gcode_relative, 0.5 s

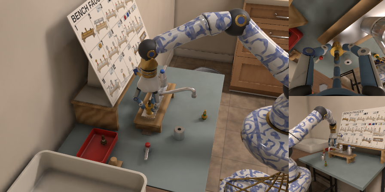R 610 52 116, 0 1 -100, -97 -25 0, 35, tips 0 -25 147, 22 13 147, -22 13 147. Base. Camera 463 954 871, 14 -78 -61, -99 -17 -2

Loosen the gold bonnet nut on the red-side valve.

G91 G1 X-0.3 Y-0.4 Z-2.0 A-0.3 B0.5 C-40.2 S42.9
M100 (thumb) 0.0 -3.8 0.4
M100 (index) 4.8 2.7 0.3
M100 (middle) -5.0 2.8 -0.6
